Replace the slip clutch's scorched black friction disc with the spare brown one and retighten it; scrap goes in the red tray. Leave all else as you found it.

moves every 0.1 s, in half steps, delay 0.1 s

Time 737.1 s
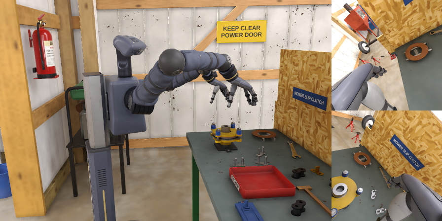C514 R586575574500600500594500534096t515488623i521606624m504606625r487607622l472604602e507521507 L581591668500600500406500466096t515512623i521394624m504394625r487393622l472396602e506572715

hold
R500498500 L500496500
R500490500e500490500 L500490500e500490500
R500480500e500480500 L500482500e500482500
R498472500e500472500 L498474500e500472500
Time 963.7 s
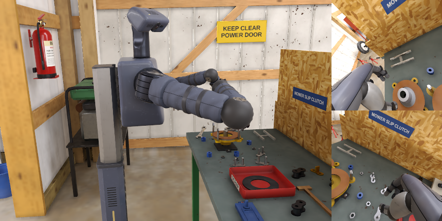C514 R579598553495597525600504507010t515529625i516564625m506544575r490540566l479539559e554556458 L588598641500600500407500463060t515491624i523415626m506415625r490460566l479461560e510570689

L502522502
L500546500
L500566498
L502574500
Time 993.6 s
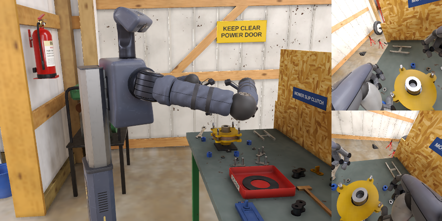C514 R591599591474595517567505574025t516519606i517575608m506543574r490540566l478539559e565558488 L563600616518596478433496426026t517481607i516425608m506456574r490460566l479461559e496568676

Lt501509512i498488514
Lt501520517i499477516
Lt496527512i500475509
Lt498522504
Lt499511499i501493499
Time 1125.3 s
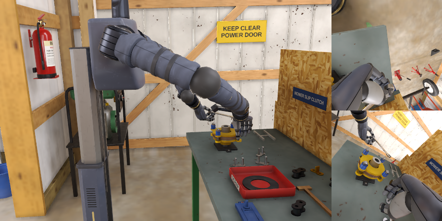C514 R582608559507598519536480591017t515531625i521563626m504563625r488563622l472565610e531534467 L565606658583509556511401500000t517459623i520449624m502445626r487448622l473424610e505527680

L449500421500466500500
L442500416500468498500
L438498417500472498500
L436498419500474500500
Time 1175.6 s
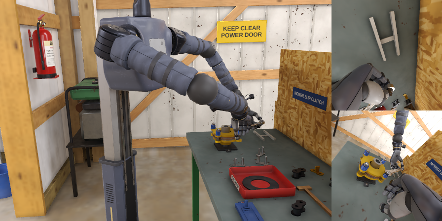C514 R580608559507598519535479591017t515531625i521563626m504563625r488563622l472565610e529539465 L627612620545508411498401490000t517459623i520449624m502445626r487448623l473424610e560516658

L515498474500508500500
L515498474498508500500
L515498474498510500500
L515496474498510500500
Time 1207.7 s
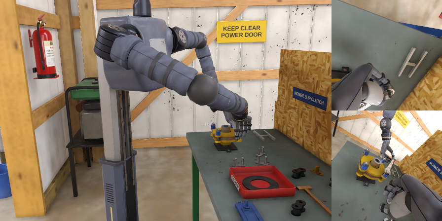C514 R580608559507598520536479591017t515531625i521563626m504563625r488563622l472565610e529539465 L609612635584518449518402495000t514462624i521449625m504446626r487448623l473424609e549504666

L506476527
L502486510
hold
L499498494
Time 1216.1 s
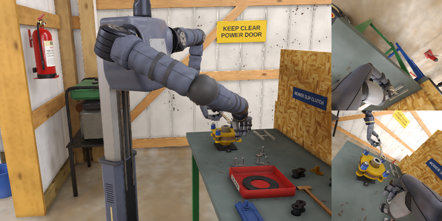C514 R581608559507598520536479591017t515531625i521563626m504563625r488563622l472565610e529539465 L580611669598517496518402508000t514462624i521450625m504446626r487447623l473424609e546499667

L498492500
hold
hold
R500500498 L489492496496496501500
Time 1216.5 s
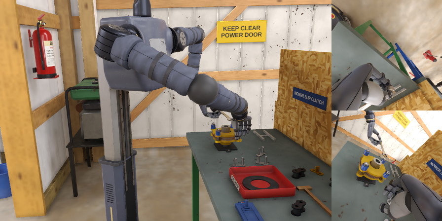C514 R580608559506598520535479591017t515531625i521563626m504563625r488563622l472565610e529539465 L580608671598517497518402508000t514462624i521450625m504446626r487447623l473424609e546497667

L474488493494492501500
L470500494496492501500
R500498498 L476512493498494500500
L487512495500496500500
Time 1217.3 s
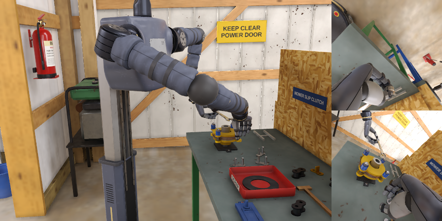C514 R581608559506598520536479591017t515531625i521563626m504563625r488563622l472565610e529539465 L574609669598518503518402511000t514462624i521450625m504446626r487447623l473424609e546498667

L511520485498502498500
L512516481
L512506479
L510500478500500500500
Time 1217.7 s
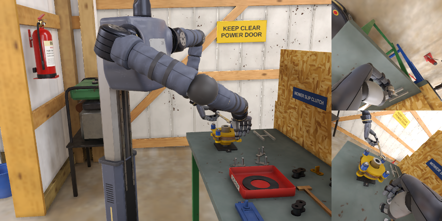C514 R581608559507598520536479591017t515531625i521563626m504563625r488563622l472565610e529539465 L576612667598518502517402512000t514462624i521450625m504446626r487447623l473424609e546501667

L508498478
hold
hold
R499500496 L501498487t499487496
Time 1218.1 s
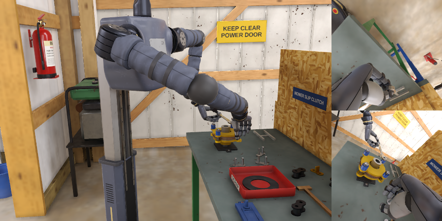C514 R581608559506598519535480591017t515531625i521563626m504563625r488563622l472565610e529539465 L577612665598518502517402511000t516463624i521450625m504446626r487447623l473424609e546501667

hold
L502498489498502500500t498487496
L509498492498506500500
L517498494498512500500
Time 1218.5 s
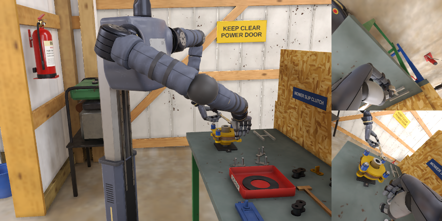C514 R581608559506598519535480591017t515531625i521563626m504563625r488563622l472565610e529539465 L577612665598518502518402511000t517463625i521450625m504446626r487447623l473424609e546501667

L518498496500510500500
L511498502500506500500
L494500501500498500500
R498500502 L481500498500490500500
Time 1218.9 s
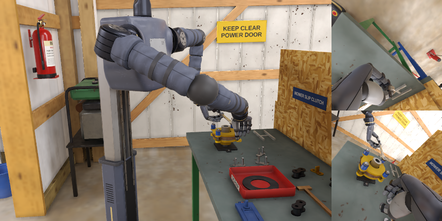C514 R581608559506598520536479591017t515531625i521563626m504563625r488563622l472565610e529539465 L581612664598518495519402510000t516463624i521450625m504446626r487447623l473424609e546500667

L476500495500488500500
L478498492498488498500
L480498490498486498500
L478500490500488500500
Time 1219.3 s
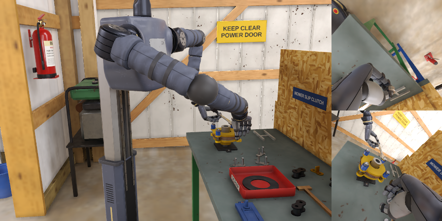C514 R581608559506598520536479591017t515531625i521563626m504563625r488563622l472565610e529539465 L577612663598518503517402511000t515463625i521450625m504446626r487447623l473424609e546501667

L482500493
L489498498498504500500
L498498500498510500500
L504498501500512500500
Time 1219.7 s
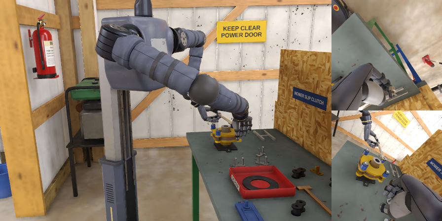C514 R581609559506598519536480591017t515531625i521563626m504563625r488563622l472565610e529539465 L577612663598518508517402512001t515464625i521450625m504446626r487447623l473424609e547502667

L504498501
hold
hold
R500498498 L500498498
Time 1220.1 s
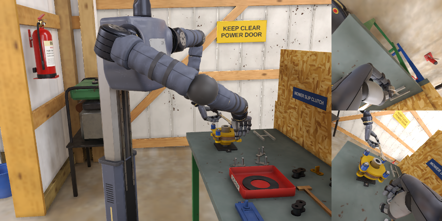C514 R581608559506598520535479591017t515531625i521563626m504563625r488563622l472565610e529539465 L578612663598518502517402511000t515463625i521451625m504446626r487447623l473424609e546501667

L502498500498502500500
L519498502498506500500
L540498504500510500500
L548498506500516500500
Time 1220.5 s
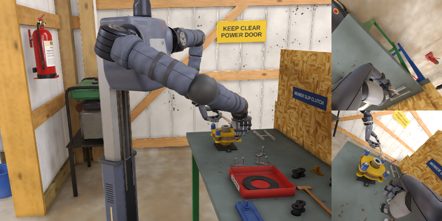C514 R580608559507598520535479591017t515531625i521563626m504563625r488563622l472565610e529539465 L579612664598518500518402511000t515463625i521451625m504446626r487447623l473424609e546501667

L548500506500522500500
L550498506500524498500
L556496505499520496500
L556498503500510498500
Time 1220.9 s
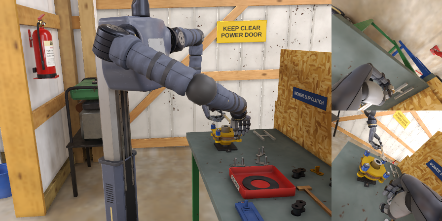C514 R579607559507598520535479591017t515531625i521563626m504563625r488563622l472565610e529539465 L584612664597519485520402508000t515461624i521449625m504445626r487446623l473424609e546500667

R515508501 L555500501
R514508499 L555500499
hold
hold
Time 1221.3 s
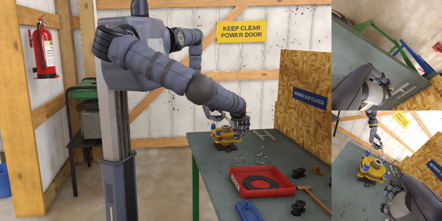C514 R579608559507598520535479591017t515531625i521563626m504563625r488563622l472565610e529539465 L584612665596519481521402507000t514460624i521448625m504444626r487445624l473424609e546500667

L546500496499496496500
L536500495499490496500
R513506503 L527500494498486498500
R511504502 L519500494498486498500
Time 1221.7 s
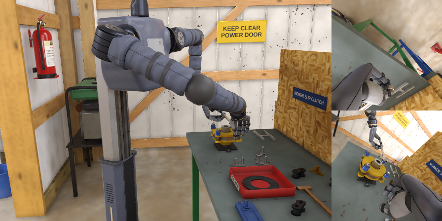C514 R579608559507598520535479591017t515531625i521563626m504563625r488563622l472565610e529539465 L584612664597518485520402508000t514460624i521448625m504444626r487445624l473424609e546500667

L511498494500486498500
L503498495500486500500
R504502501 L498498500500488500500
L495498507500492500500
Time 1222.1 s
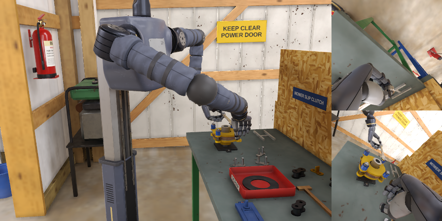C514 R580608559507598520536479591017t515531625i521563626m504563625r488563622l472565610e529539465 L583612664598518495518402510000t514462624i521449625m504445626r487446623l473424609e547500667

L492498518t501487496m500505498
L488494531
L487484537t504487496
L491476535
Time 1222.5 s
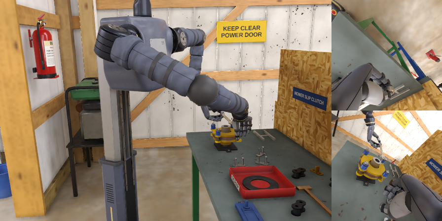C514 R581608558507598520536479591017t515531625i521563626m504563625r488563622l472565610e529539465 L582612665598518497518402511000t512462624i521449625m504445626r487446623l473424609e547500667

L494482520
hold
L501496496
R499500494 L503498493
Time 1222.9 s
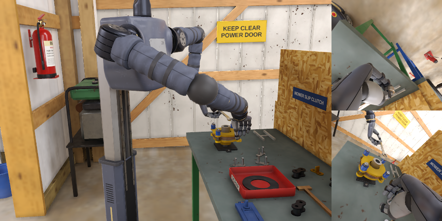C514 R581608560506598519535480591017t515531625i521563626m504563625r488563622l472565610e529539466 L580608671598518498518402511000t513462624i521450625m504445626r487446623l473424609e546496667

hold
L498498502
L486492513496506501500
R500498500 L473488526495514503500
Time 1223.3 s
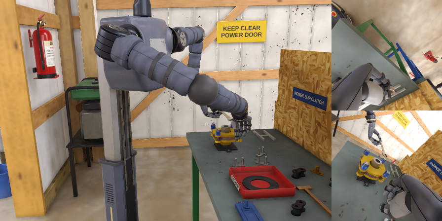C514 R580608559506598520535479591017t515531625i521563626m504563625r488563622l472565610e529539465 L580608671598518498518402510000t513462624i521450625m504445626r487446623l473424609e546496667

L458490542496524503500
L444498553498530500500
L438512554498532498500
L442528547498530500500
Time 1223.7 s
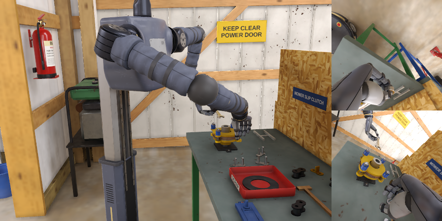C514 R581608559506598520535479591017t515531625i521563626m504563625r488563622l472565610e529539465 L572607678596520482521403509000t514462624i521450625m504445626r487446623l473424609e546498667

L456558534500524500500
L470582523500516500500
L477594515500512500500e482622483
L480592512500510500500
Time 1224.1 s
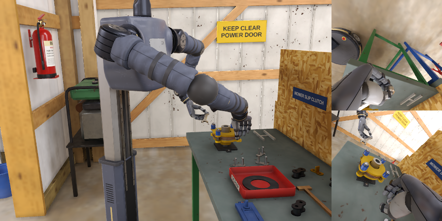C514 R581608559507598520536479591017t515531625i521563626m504563625r488563622l472565610e529539465 L561619686591519464523403506000t514462624i521450625m504445626r487446623l473424609e545517667

L487578507500506498500
L491562506500502500500
L496542503
L500526500
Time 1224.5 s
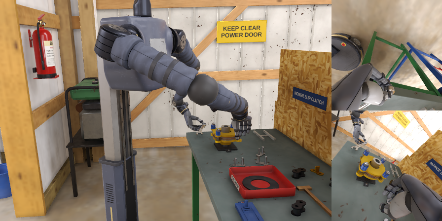C514 R581608559507598520535479591017t515531625i521563626m504563625r488563622l472565610e529539465 L558636688589519458523403505000t513462624i521450625m504445626r487446623l473424609e538539662

L502512500
hold
hold
L498498498498500500500
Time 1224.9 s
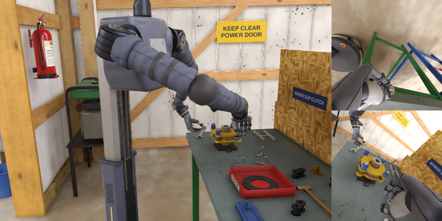C514 R581608559506598520536479591017t515531625i521563626m504563625r488563622l472565610e529539465 L558640688589519459523403504000t514462624i521450625m504445626r487446623l473424609e536543661

hold
hold
L500500500500500500500t502490497i500505498m500504498r501505498
Lt501497499i500502499m500501499r500502499
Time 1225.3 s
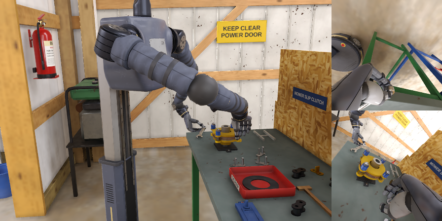C514 R581608559506598520536479591017t515531625i521563626m504563625r488563622l472565610e529539465 L558640688589519459523403505000t514462624i521450625m504445626r487446623l473424609e536543661

Lt500501500i500499500m500499500r500499500l500499500
Lt500502500i500498500m500498500r500498500l500497500
Lt500504500i500497500m500497500r500497500l500496500
Lt500505500i500496500m500496500r500496500l500495500
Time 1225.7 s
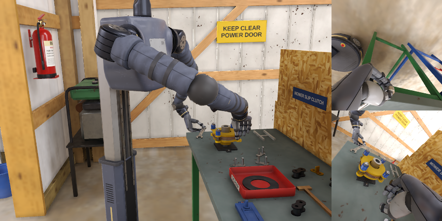C514 R581608559506598520535479591017t515531625i521563626m504563625r488563622l472565610e529539465 L558640688589519459523403505003t513463624i521448625m504444626r487444624l473423610e535543661

Lt501512500i500485501m500490500r500491499l500490500
Lt501508500i500486500m500492499r501493499l500493500
Lt501505500i500491500r501493499l500499499
Lt501500500r500496499l500505500
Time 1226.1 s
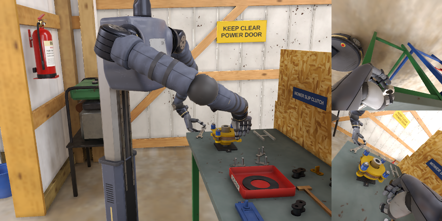C514 R581608559506598520535479591017t515531625i521563626m504563625r488563622l472565610e529539465 L558640688589519458523403505024t514473624i521434625m504434626r488436623l472413610e535543661

Ll500506500
Ll500505500
Ll500506500
Ll500506500
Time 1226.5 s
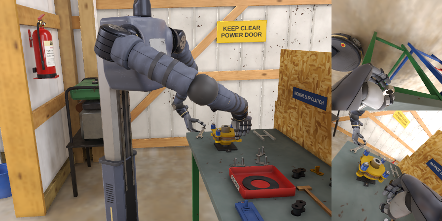C514 R581608559506598520536479591017t515531625i521563626m504563625r488563622l472565610e529539465 L558640688589519458523403505024t515473624i521434625m504434625r487433622l472420609e535543661

Ll500507500
L496498501l500507500
L478494511l500506500
L461484518
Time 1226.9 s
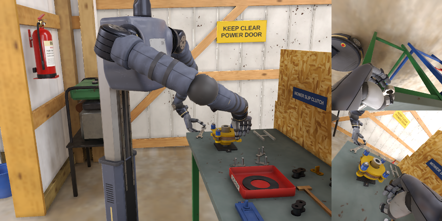C514 R581608559506598520536479591017t515531625i521563626m504563625r488563622l472565610e529539465 L557639688589519459523403505024t515473624i521434625m504434625r487433622l472428609e535543661

L462454516
L478422511
L491402506
L498394500
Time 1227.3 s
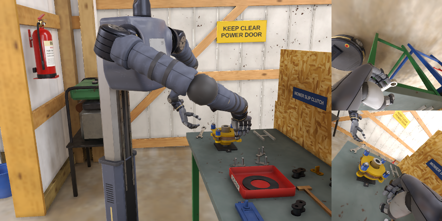C514 R580608559507598520535479591017t515531625i521563626m504563625r488563622l472565610e529539465 L551630692589519459523403505025t515473624i521434625m504434625r487433622l472431610e536536664

L502392498
L500398498
L500416500
L500438500
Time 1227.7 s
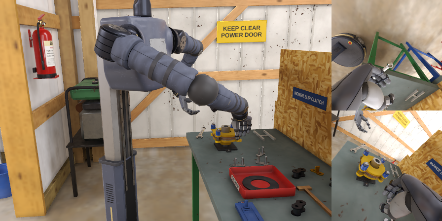C514 R581608559506598520536479591017t515531625i521563626m504563625r488563622l472565610e529539465 L551605691589519459523403505024t515473624i521434625m504434625r487433622l472431610e544514668

R500500500 L500466500
hold
hold
hold
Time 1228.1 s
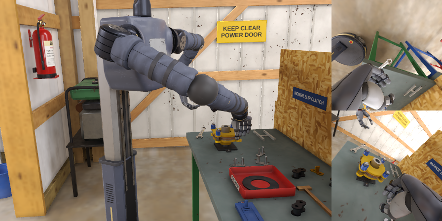C514 R581608559506598520536479591017t515531625i521563626m504563625r488563622l472565610e529539465 L551599691589519459523403505024t515473624i521434625m504434625r487433622l472431610e545507668

hold
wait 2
L498500500
hold
hold
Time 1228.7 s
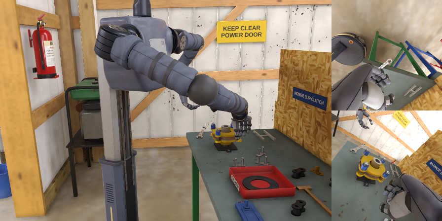C514 R581608559506598520536479591017t515531625i521563626m504563625r488563622l472565610e529539465 L551599691589519458523403505024t515473624i521434625m504434625r487433622l472431610e545507668

hold
R499474494500502500500
R496452482500506500500
R487458448498516502500
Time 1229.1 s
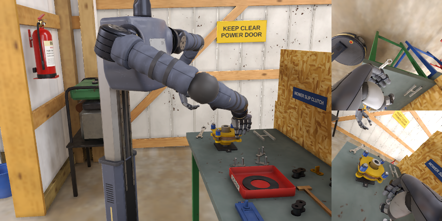C514 R581604558507598520537479591017t515531625i521563626m504563625r488563622l472565610e530538464 L550599692589519458523403505024t515473624i521434625m504434625r487433622l472431610e545507668

R476476415497524505500
R473484399497530505500
R471486398499532504500
R471486398499532504500
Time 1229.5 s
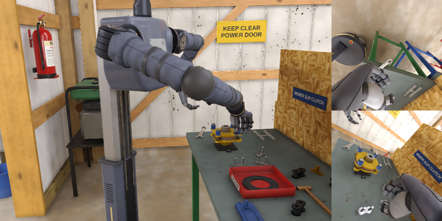C514 R576599540508598516554482583017t515531625i521563626m504563625r488563622l472565610e524532448 L550599692589519458523403505024t515473624i521434625m504434625r487433622l472431610e545507668

R472486397497530507500
R473488399497530507500
R473488399497532505500e426492440
R474488397497532505500
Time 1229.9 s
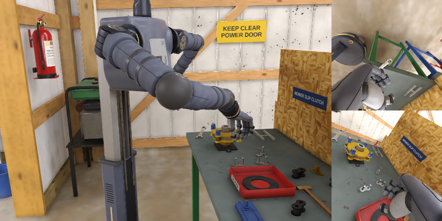C514 R569596518507599513572486568017t515531625i521563626m504563625r488563622l472565610e507533432 L550599692589519458523403505024t515473624i521434625m504434625r487433622l472431610e545507668

R472488397497530505500
R472488397497530505500
R473486399497532505500
R473486399495532507500
